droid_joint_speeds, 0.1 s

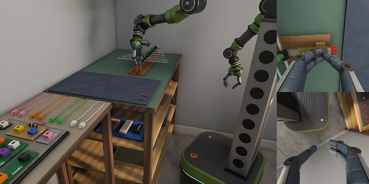R joints 0 -22 58 0 -69 0, 103 -221 673, 12 0 -99, 99 0 12, 30, tips 0 -24 146, 12 23 147, -12 23 147. L joints -1 18 59 -38 -89 -70, 535 284 878, -1 0 -100, -25 97 0, 0, tips 0 8 145, 12 -8 146, -12 -5 146. Torso joints 823. Base. Camera -285 1235 1260, 59 -69 -42, -76 -65 0

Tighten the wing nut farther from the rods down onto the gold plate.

[0.00, 0.00, 0.00, 0.00, 0.00, 0.00, 0.76, 0.000, 0.000, 0.000, 0.000, 0.000, 0.000, 0.000, 0.000, 0.000, -0.01, -0.13, 0.18, -0.05, 0.24, -0.31, 1.00, 0.000, 0.031, 0.012, 0.000, -0.021, 0.004, 0.000, -0.013, 0.007, 0.000, 0.000, 0.000, 0.00]
